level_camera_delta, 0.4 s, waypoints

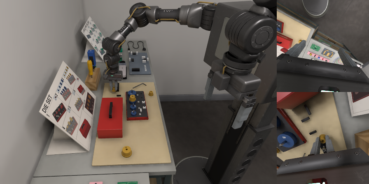R -142 699 995, 0 100 0, -99 0 13, 18. L 229 334 388, 0 100 0, 32 0 -95, 110. Base. Camera 755, 1 59 81, 100 -2 0

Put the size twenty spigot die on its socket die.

R554449412500500500482 L500500500500500500500 B500500500
